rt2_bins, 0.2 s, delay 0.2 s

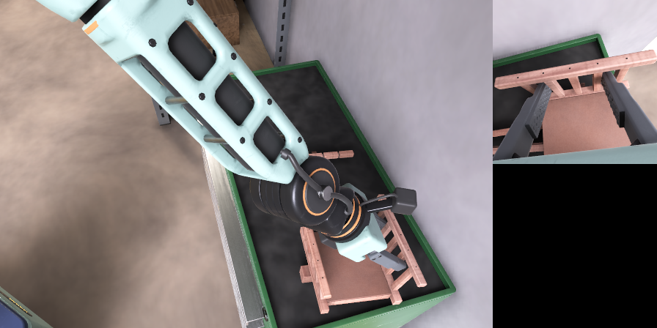R 496 -628 83, 36 -59 -72, -79 -61 10, 58. Camera 202 -554 584, 51 30 -81, 51 -86 -1

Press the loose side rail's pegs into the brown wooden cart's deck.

0 128 128 131 128 128 128 101
